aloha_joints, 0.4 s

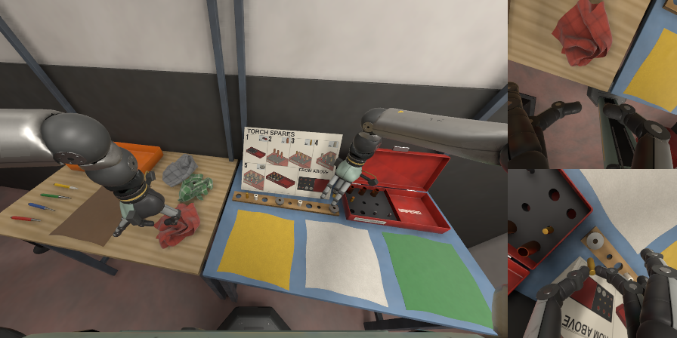R joints 103 46 -119 81 -73 18 -8, 569 -347 110, -8 9 -99, -68 73 12, 5, tips 0 -12 144, 23 78 145, 0 10 146, -23 78 145. L joints 136 57 -129 140 -73 16 -97, 366 268 212, 0 1 -100, 10 -100 -1, 28, tips 0 24 129, 23 -102 129, 0 -22 130, -23 -103 129. Torso joints 790. Base. Head 0 45. Camera 137 0 669, 70 0 -71, 0 -100 0
[2.371, 0.986, -2.248, 2.448, -1.276, 0.274, -1.689, 0.22, 0.000, 0.024, 0.129, 0.023, -0.102, 0.129, 0.000, -0.022, 0.130, -0.023, -0.103, 0.129, 1.797, 0.799, -2.077, 1.416, -1.269, 0.321, -0.144, 0.04, 0.000, -0.012, 0.144, 0.023, 0.078, 0.145, 0.000, 0.010, 0.146, -0.023, 0.078, 0.145, 0.790, 0.000, 0.000, 0.000, 0.000, 0.785]

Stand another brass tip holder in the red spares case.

[2.371, 0.986, -2.248, 2.448, -1.276, 0.274, -1.689, 0.22, 0.000, 0.024, 0.129, 0.023, -0.102, 0.130, 0.000, -0.022, 0.130, -0.023, -0.103, 0.129, 1.806, 0.854, -2.117, 1.311, -1.286, 0.349, -0.306, 0.00, 0.000, -0.005, 0.142, 0.023, 0.077, 0.145, 0.000, -0.001, 0.141, -0.023, 0.078, 0.145, 0.790, 0.000, 0.000, 0.000, 0.000, 0.785]
